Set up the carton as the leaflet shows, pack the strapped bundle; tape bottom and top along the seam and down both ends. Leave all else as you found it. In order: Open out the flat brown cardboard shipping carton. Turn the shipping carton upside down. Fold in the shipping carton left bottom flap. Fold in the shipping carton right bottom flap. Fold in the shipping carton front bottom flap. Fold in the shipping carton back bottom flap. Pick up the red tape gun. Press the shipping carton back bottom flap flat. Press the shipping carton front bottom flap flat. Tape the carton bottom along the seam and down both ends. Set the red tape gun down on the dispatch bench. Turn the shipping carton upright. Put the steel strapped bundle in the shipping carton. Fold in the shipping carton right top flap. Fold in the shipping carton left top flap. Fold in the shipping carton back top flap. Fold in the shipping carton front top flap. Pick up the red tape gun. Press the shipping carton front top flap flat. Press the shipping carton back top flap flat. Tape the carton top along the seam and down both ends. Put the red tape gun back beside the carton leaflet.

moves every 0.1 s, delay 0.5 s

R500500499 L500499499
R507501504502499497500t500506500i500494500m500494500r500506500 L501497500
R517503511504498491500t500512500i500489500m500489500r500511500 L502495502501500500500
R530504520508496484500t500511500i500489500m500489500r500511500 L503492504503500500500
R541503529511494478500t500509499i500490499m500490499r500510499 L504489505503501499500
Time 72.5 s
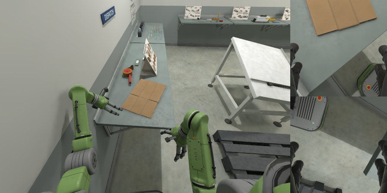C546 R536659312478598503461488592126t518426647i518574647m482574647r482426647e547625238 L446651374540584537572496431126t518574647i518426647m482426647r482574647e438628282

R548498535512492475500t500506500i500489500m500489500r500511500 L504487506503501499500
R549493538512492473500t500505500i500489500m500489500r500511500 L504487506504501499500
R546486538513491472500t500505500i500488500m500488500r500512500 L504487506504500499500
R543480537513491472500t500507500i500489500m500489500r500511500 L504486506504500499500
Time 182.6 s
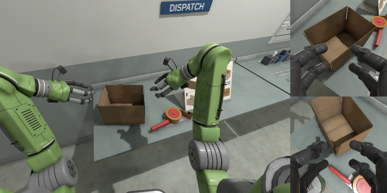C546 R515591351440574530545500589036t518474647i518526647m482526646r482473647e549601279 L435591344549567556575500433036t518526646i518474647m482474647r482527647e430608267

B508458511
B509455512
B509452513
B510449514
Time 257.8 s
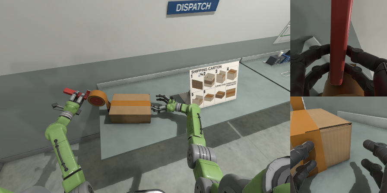C546 R519658387411517543544501590081t519452647i518549647m482548646r482451646e557632286 L401628379507503600551414499016t517514646i518483645m482481647r482513646e438646254

R498499499 L518486499i498534480m498535481r498471484
L518488498501501499500i498534480m498535481r498471484
R497500498 L518490498501501496500i498534480m498535481r498471484
R497500498 L516491498500500496500i498534480m498535482r498472484
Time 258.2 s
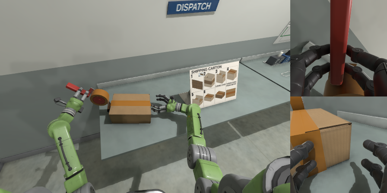C546 R520658387412517543544501590081t519452647i518549647m482548646r482451646e557632286 L407622379506504600566425498016t518514646i518483645m482482646r482513646e440646254

L502494499500500499500i498532482m498536482r498473485
R499500499 L486498500500501504500t502475488i498532482m498537482r498475486
Rt500496501 L475498500500501507500i498532482m498536482r498474486
R500499499 L473498499500500507500i498533482m498535482r498471484
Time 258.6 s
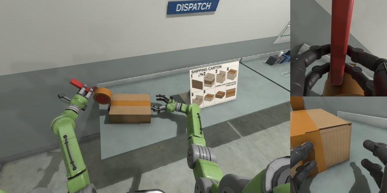C546 R519658387411517543544501590081t518451646i518549647m482548646r482451646e557632286 L415616379506504600574433498016t518515646i518484645m482481646r482513646e441646253

L483498498i498533482m498535482r498471484
Rt500498500 Li498533482m498535482r498471484
Li498533482m498535482r498471484
Rt501498500 L500498498500499500500i498533482m498535482r498471484
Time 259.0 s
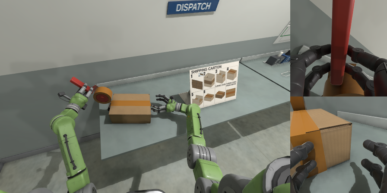C546 R519658387411517543544501590081t518451646i518549647m482548646r482451646e557632286 L413614379506504600578437498016t518515646i518484645m482482646r482514646e441645253

Li498533482m498535482r498471484
Rt501499500 Li498533482m498535482r498471484
Li498533482m498535482r498471484
Rt500499500 Li498533482m498535482r498471485
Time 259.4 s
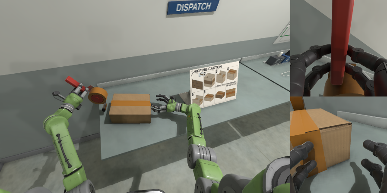C546 R520658387411517543544501590082t518451647i518549647m482548646r482451646e558632286 L408614379506505600581441498016t518515646i518484645m482482646r482514646e439645256

Li498533482m498535482r498471485
L499499498i498532482m498535481r498471484
Rt500499500 Li498532482m498535482r498471484
Li498532482m498535481r498471484
L500499499i498532482m498535481r498471484
Li498532482m498535481r498471484
R505495497 L500497499500501503500i498532482m498535481r498471484
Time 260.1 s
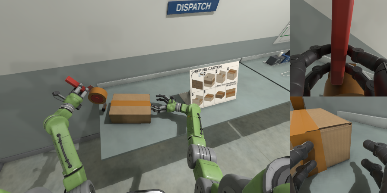C546 R520658387411517543544501590081t519451647i518549647m482548646r482451646e557632286 L408614379505505600581442499016t518515646i518484645m482482646r482514646e439645256

R515488493 L500493498500501508500i498532482m498535481r498471484
R523482488500501499500t500501500 L500489498499502515500i498532482m498535481r498471484
R524479485499501498500 L501486498498502521500i498532482m498535481r498471484
R522477481498502496500 L502485497498503525500i498532482m498535481r498471484
R519474478497502494500 L504486497498504529500t501475487i498532482m498535481r498471484
R517471475495503493500 L504488497498504531500i498532482m498535481r498471484
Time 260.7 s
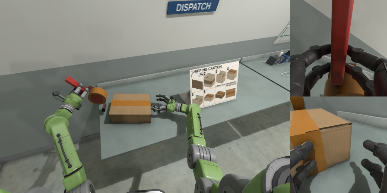C546 R520657386411517543544501590082t519451647i518549647m482548646r482451646e558632285 L408614379506505600583444498016t518515646i518484645m482482646r482514646e439645256

R516469473495503492500 L505490496498505531500i498532482m498534481r498470484
R516469472495503491500 L506492495498506532500i498532483m498534482r498470484
R516469472494503491500 L507494495498506532500i498532483m498534482r498470484
R516469473494503491500 L508496496498506531500i498532483m498534482r498469484
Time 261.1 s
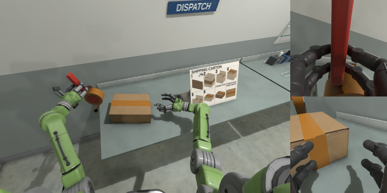C546 R530649381413521545546500589081t519452647i518549647m482548646r482451646e559632279 L408610378507509599595470496016t518515646i518484645m482482646r482514646e437643258

R516469473494503491500 L508498495499507531500i498532482m498533482r498469483
R516469472494503491500 L509499495499508532500i498532483m498533482r498468483
R515469472494503491500 L509501494498508532500i498532483m498532483r498468483
R515469472494503491500 L510501494499509532500i498532483m498532483r498468483
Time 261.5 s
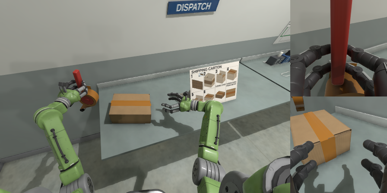C546 R537637370419534548551501586081t519452647i518549647m482548646r482451646e558630270 L410606377508515599598517489016t518515646i518484645m482483646r482515646e436642261

R516469473494503491500 L510502494499509531500i498532483m498532483r498468483
R513476479496503492500e502484498 L511503493499510531500i498532483m498532483r498468483
R507488489e502494501 L511503493499510532500i498532483m498531483r498468483e500501502
L512504494499510532500i498532483m498531483r498467482e503502499
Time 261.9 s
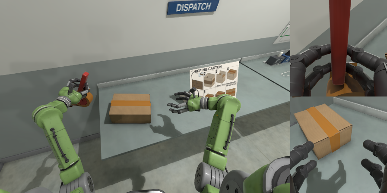C546 R544625359427549548556501583081t519452647i518549647m482548646r482451646e558625265 L413606376510520597579559480016t518515646i518484645m482484646r482516647e436642262

R500499499499499500500e501498502 L513504494500511532500i498532483m498530483r498467482e503502499
L513505493500512531500i498532483m498530483r498467482
L512505492499512531500i498532483m498530483r498467482
L513504492500512532500i498532483m498530483r498467482
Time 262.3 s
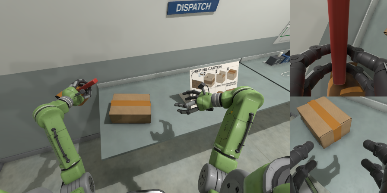C546 R549614349436560548560500580081t519452647i518549647m482548646r482451646e558618262 L417608374511525596547584472016t519515646i518484645m482485646r482516647e437642262

L513504492500512531500i498532483m498530483r498466482
L513503492500513531500i498532483m498530483r498466481
R501500499 L514503492500514531500i498532484m498530484r498466482
L514503492501514531500i498532484m498530484r498466482
